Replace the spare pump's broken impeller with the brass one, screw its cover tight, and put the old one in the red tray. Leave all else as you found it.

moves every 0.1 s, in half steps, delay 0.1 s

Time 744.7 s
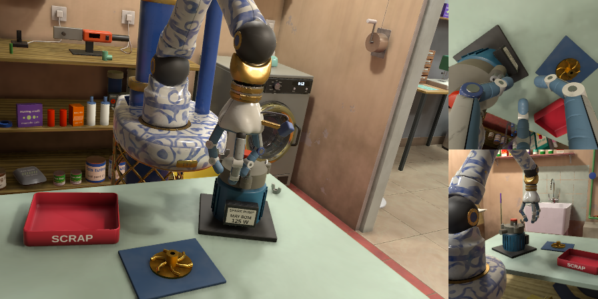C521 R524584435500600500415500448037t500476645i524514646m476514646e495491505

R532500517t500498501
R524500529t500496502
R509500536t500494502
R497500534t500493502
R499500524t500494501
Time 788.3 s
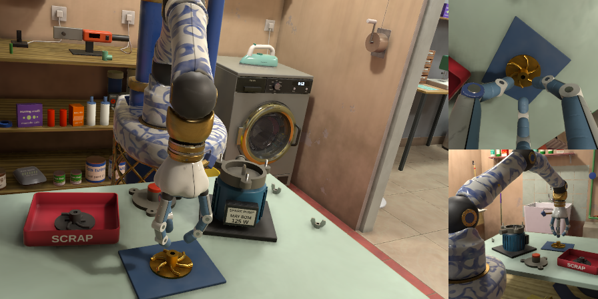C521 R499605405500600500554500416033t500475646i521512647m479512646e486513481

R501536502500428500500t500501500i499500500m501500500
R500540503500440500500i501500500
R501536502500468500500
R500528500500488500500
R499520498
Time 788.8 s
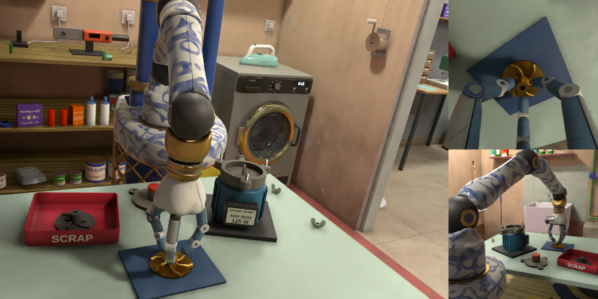C521 R500614406500600500583500445031t500477646i521511646m480512646e483517478

R498510501500500500500m499500500
hold
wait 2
Rt500504500i496498500m504497500
Rt500510500i491495500m509494500
Rt500502500i496498499m504498499
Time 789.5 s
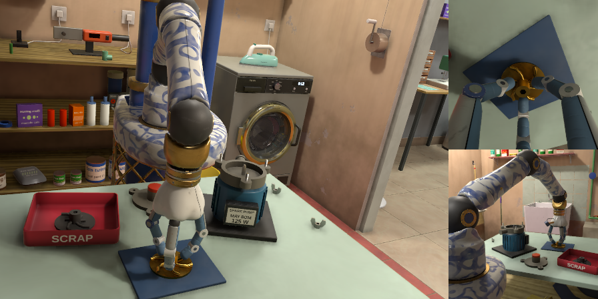C521 R500616406500600500584500445027t500479646i519511646m481511647e483517478

Rt500508497i489494495m512494495
Rt500514493i482490489m518490489
Ri484491491m516491491
Rt500512495i485492492
hold
R500494500t500512494i484491491m515491491
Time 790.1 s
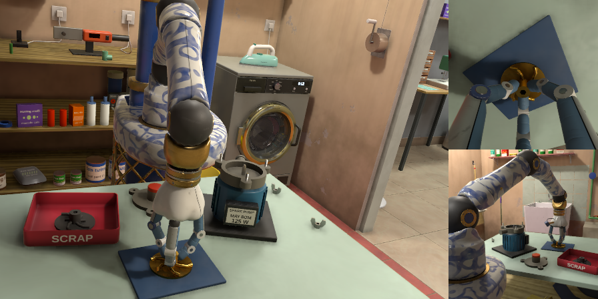C521 R500616406500600500583500445014t500485645i513507645m488507645e483517478

R500490500m516491491
R500482500i483490490
R500476500t500513493m517490490
R501464502500502500500t500514493i482489489m518490489
R503452503500506500500t500516492i480488487m520488487
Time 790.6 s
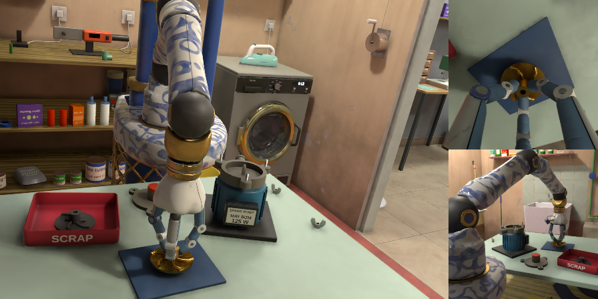C521 R500610406500600500583500444014t500485645i513507645m488507645e483515479

R504436507500510500500t500517491i479488486m521488486
R506418513500514500500
R513412525500514500500
R521412538500514500500
R531420550502514499500
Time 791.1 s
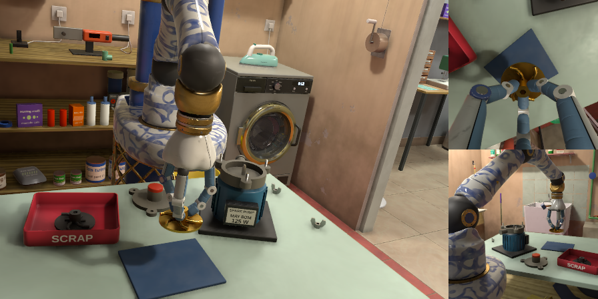C521 R503589411500600499576499435013t500485645i513507645m488507645e484503488

R538434562502516499500
R543452574501516502500
R548468580501514502500
R552480585502514499500
R550492586502516499500
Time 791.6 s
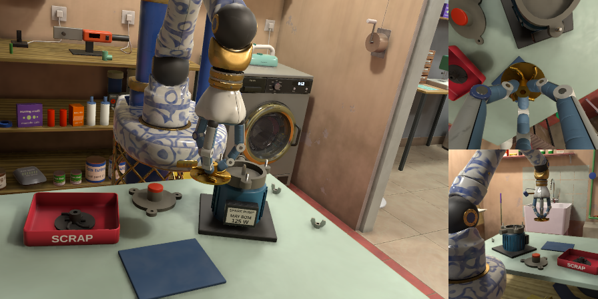C521 R515577431500600499566499425013t500485645i513507645m488507645e488489505

R550498586502516499500
R553500586502514499500
R546500578502514499500
R538502565500512500500
R529504548501508502500
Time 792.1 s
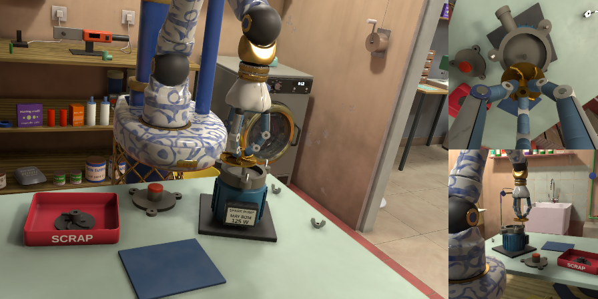C521 R528578453500600499555499416013t500485645i513507645m488507645e490482518

R521508532503506500500
R511508520502504499500
hold
hold
R500498500
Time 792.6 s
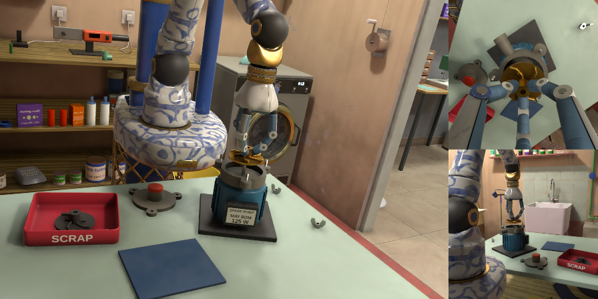C521 R531579458500600500552500415013t500485645i513507645m488507645e490481520

hold
R500504500
R499514498500502500500
R499520498
R500516500
R500512500
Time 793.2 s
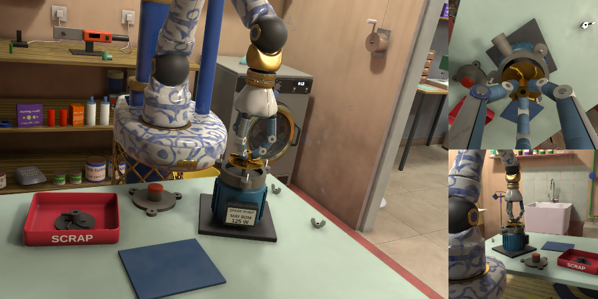C521 R531582458500600500551500414013t500485645i513507645m488507645e491482519

R500510500
R500510500
R500512500
R500512500
R500514500
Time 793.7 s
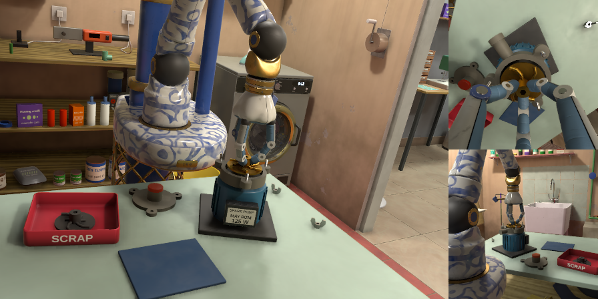C521 R531585458500600500551500414013t500485645i513507645m488507645e492482518

R500514500
hold
hold
hold
R500510500
R500516500
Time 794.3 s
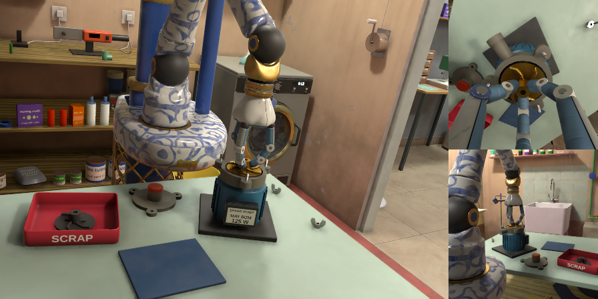C521 R531587458500600500551500414013t500485645i513507645m488507645e492483517

R500518500
R502520499
R502524499
R500526500
R500528500
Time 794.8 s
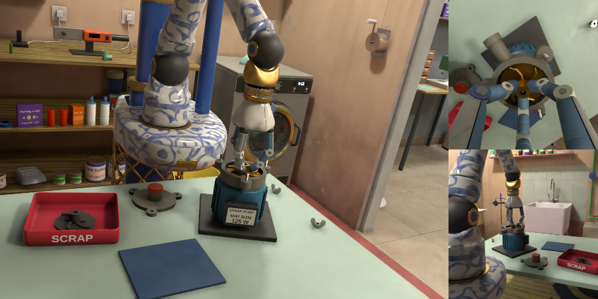C521 R531589458500600499551499414013t500486645i512508645m488508645e493483516

R502524499
R502512499
R500500500
R500498500
hold
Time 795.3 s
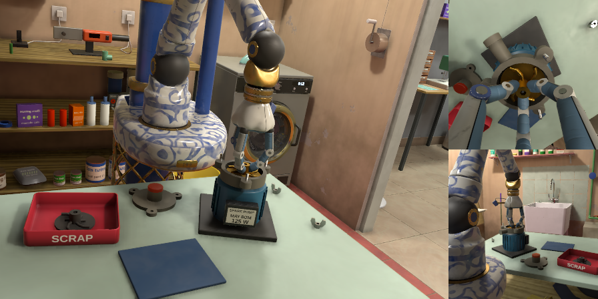C521 R531589458500600500551500414013t500485645i512507645m488507645e492483516

hold
R500498500t500508496i489494494m511494494
Rt500500499i499500500m501500500
R500496500t500499500i501500500m499500500
R500496500t500499500i501501500m499501500
Rt500498500i501501499m499501499
Ri502501499m498501499
